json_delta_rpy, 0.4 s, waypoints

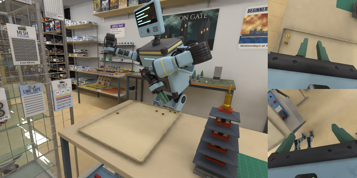R 438 -278 314, 17 0 -98, 0 -100 0, 110. L 351 351 113, -22 61 -76, 94 34 1, 27. Base. Camera 976 865 386, -58 -78 -25, -81 59 3

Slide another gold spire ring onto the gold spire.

{"right": {"position": {"x": 0.0, "y": 0.1, "z": -0.1}}, "left": {"position": {"x": -22.1, "y": -34.2, "z": -55.9}, "rotation": {"roll": -0.6, "pitch": 0.4, "yaw": 0.6}}}
